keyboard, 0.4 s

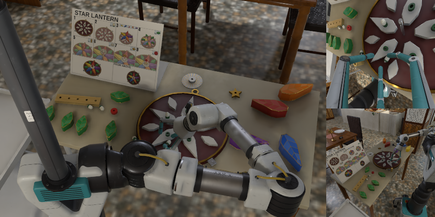R -38 1249 859, -43 85 31, 69 53 -49, 46, tips 0 -29 199, 25 15 200, -25 15 199. Base. Camera 1304, -3 78 63, 100 4 0

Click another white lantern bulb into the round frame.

> f24
